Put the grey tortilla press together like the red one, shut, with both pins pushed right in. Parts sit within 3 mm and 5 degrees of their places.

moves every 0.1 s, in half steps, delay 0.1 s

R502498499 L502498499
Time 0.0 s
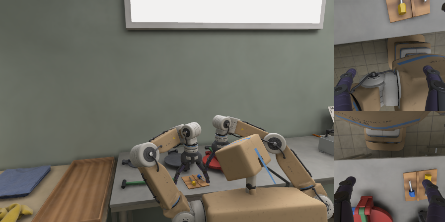C511 R565625486500600500400500491126t500426646i500574647e622588470 L525625456500600500600500509126t500575646i500426647e478582432

R502496499 L502496499
R503490497e498496501 L503490497e499494502
R503484497e498488499 L501482496e500486500
R503476497e499480498 L501474496e499478502
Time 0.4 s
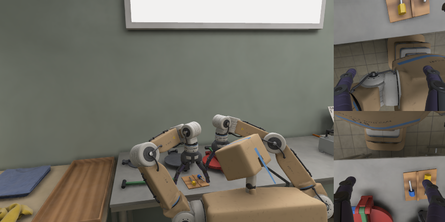C511 R565623486500600500400500491126t500426646i500574647e622586470 L525624456500600500600500509126t500575646i500426647e478581431

R503472497e496476499 L503470497e501472504
R503464497e496470499 L502464499502500501500e501466504
R503458497502500501500e497466497 L502456499e499462504
R503450497e495464496 L501450496e498460501
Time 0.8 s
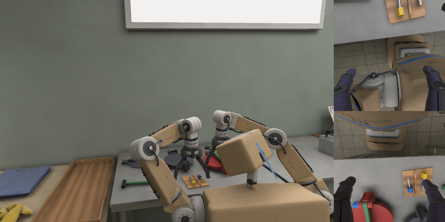C511 R565615486500600501400500491126t500426646i500574647e622580469 L526615456500600501600500509126t500575646i500426647e479574431

R501446496e494464498 L501446496e496460499
R501444496e495462496 L502444494e497458495
R502446492502500501500e498458493 L502446492502500501500e498456493
R505448491504500501500e499454489 L503450490504500501500e500456492
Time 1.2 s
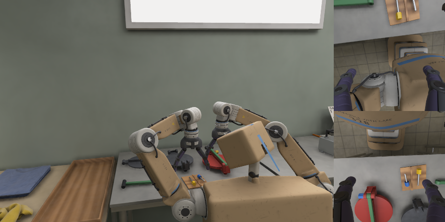C511 R565605485500600501400500491126t500426646i500574647e621571468 L525606455500600501600500509126t500575646i500426647e478565430

R505450489504500501500e499454489 L503452488504500501500e501456490
R503448488504500501500e499454489 L503450488504500501500e501456488
R503448488504500501500e497456489 L503450488504500499500e501456488
R503446488504500499500e497456489 L503448490504500499500e501456488
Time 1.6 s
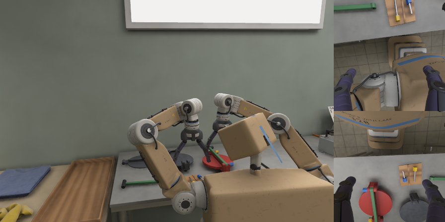C511 R565594483499600504400500491126t500426646i500574647e622561465 L526595453500600504600500509126t500575646i500426647e478556427

R503446488504500499500e499454489 L503448488504500501500e501456490
R503448488504500501500e499454489 L503450488e500456492
R505450491e500454492 L503452490502500501500e502454492
R505448491502500501500e500454492 L503450490504500501500e501454490
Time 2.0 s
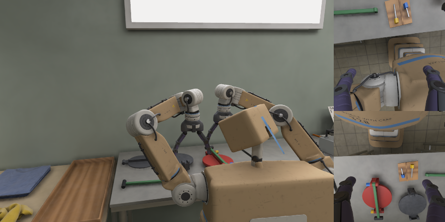C511 R566585481499600506400500491126t500426646i500574647e622551463 L526586451499600506600500509126t500575646i500426647e479547425

R505448491504500501500e498454491 L503450490e500454492
R503446488e498454491 L503448490504500501500e501456490
R503448490e498456491 L505450491e500456492
R503450490502500501500e498458491 L505450491502500499500e500458492
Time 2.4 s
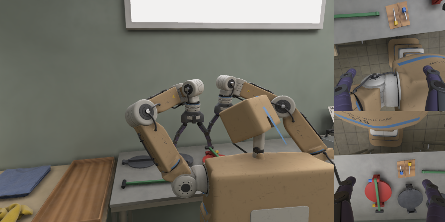C511 R566574480499600508400499491126t500426646i500574647e622542460 L526576450499600508600500509126t500575646i500426647e479537422

R505452491e498458493 L502454492502500499500e500458494
R504452493504500499500e498456493 L502454492e500456494
R504452493e498454493 L502452492502500501500e502454494
R503448490e498454493 L504448493e502454494
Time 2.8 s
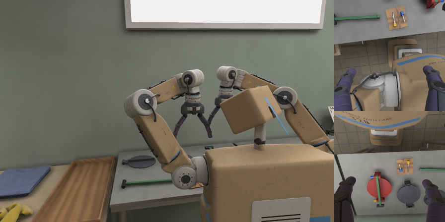C511 R566563479499599510400500491126t500426646i500574647e622532459 L526566449499600510600500509126t500575646i500426647e479528421

R505448491502500501500e500454494 L504450493504500501500e502454494
R504448493e500456494 L504450493e500456494
R504450493502500501500e499456496 L502452492e500456494
R502450492502500501500e497456495 L502450492e500456494
